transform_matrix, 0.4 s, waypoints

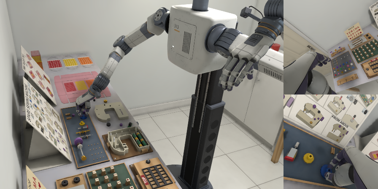R 519 -313 27, 0 0 -100, 91 -41 0, 0, tips 15 37 125, 16 61 125, 6 44 74, -9 40 65, -21 40 59. L 320 473 535, 0 0 -100, -100 0 0, 96, tips 15 12 123, 21 -106 124, 4 -106 125, -13 -107 122, -28 -104 102. Base. Camera 939 921 859, -48 -74 -48, -85 53 4
right matrix: 0.409 0.912 -0.003 0.519 0.912 -0.409 0.001 -0.313 0.000 -0.003 -1.000 0.027; gripper: 0.000; thumb: 0.015 0.037 0.125; index: 0.016 0.061 0.125; middle: 0.006 0.044 0.074; ring: -0.009 0.040 0.065; little: -0.021 0.040 0.059
left matrix: 0.001 -1.000 0.000 0.320 -1.000 -0.001 0.000 0.473 0.000 0.000 -1.000 0.535; gripper: 0.096; thumb: 0.015 0.012 0.123; index: 0.021 -0.106 0.124; middle: 0.004 -0.106 0.125; ring: -0.013 -0.107 0.122; little: -0.028 -0.104 0.102
base: 0.000 0.000 0.000

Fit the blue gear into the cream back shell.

right matrix: 0.409 0.912 -0.003 0.519 0.912 -0.409 0.002 -0.311 0.000 -0.003 -1.000 0.035; thumb: 0.016 0.049 0.120; index: 0.018 0.050 0.122; middle: 0.006 0.044 0.069; ring: -0.009 0.040 0.061; little: -0.021 0.040 0.055
